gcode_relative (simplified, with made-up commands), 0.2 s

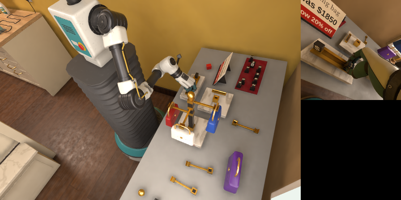R 189 -434 62, 1 -2 -100, 17 -99 2, 11, tips 15 34 124, 24 60 126, 7 60 125, -10 43 56, -22 42 51. Base. Camera -400 -808 930, 37 49 -79, 61 -77 -19

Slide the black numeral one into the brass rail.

G91 G1 X6.7 Y1.3 Z-0.1 A0.0 B0.6 C-0.5 S0.0
